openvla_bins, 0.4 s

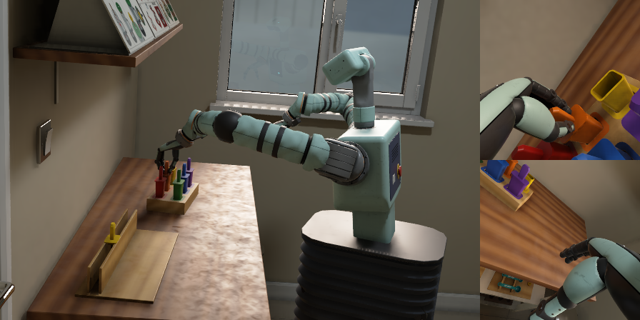R 117 -40 2235, -8 96 25, -93 -16 33, 81, tips 13 -10 103, 18 89 104, 3 90 105. L -244 31 2061, -13 96 25, 97 18 -17, 6, tips 13 -29 104, 20 -48 105, 5 -47 105. Base. Camera 691, 8 -96 -26

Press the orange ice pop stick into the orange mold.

128 128 128 128 128 128 255 128 128 128 128 128 128 128 128 128 130 102 119 128 128 128 48 128 132 128 128 124 128 128 124 128 128 128 128
